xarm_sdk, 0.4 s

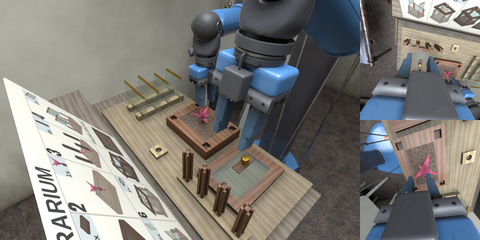R 398 -109 146, 1 8 -100, 99 -11 0, 34. L 591 125 301, 15 0 -99, -4 -100 0, 42. Base. Camera 809 249 540, -48 -57 -67, -76 65 -2
right.set_servo_cartesian([397.7, -108.9, 145.5, -179.8, -4.9, 83.7])
right.set_gripper_position(307)
left.set_servo_cartesian([591.2, 125.0, 300.8, -179.9, -8.5, -2.4])
left.set_gripper_position(378)
base.move(0.0, 0.0, 0.0)

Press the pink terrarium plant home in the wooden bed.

right.set_servo_cartesian([408.4, -104.8, 139.2, -180.0, -1.2, 68.8])
right.set_gripper_position(0)
left.set_servo_cartesian([591.3, 124.8, 301.0, -179.9, -8.5, -2.4])
base.move(0.0, -0.1, 0.0)
